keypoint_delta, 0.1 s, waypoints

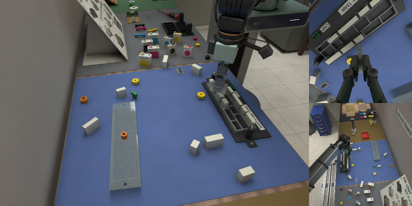R 182 377 511, 0 100 0, -43 0 -90, 7. Base. Camera 480, -2 66 75, 100 2 0

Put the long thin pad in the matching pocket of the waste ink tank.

R524499543505500490493500510 B499500500
